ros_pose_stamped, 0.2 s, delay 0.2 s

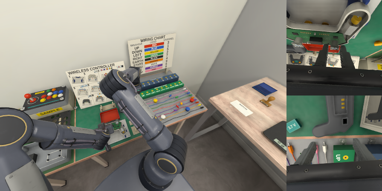R 533 -344 881, 0 0 -100, 98 -19 0, 82. L 436 -34 865, 65 -17 -74, 25 97 0, 26. Base. Camera 37 -48 1527, 53 -40 -75, -60 -80 0
right_pose: {position: {x: 0.5332, y: -0.3444, z: 0.8813}, orientation: {x: -0.772, y: -0.636, z: -0.001, w: 0.002}}
right_gripper: {position: 0.0825}
left_pose: {position: {x: 0.4361, y: -0.0336, z: 0.8645}, orientation: {x: 0.118, y: 0.926, z: -0.046, w: 0.355}}
left_gripper: {position: 0.0256}
base: {forward: 0.0000, left: 0.0000, turn_left: 0.000}

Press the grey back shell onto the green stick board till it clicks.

right_pose: {position: {x: 0.5554, y: -0.2949, z: 0.8654}, orientation: {x: -0.772, y: -0.636, z: -0.001, w: 0.002}}
left_pose: {position: {x: 0.4412, y: -0.0165, z: 0.8902}, orientation: {x: 0.096, y: 0.932, z: -0.037, w: 0.346}}
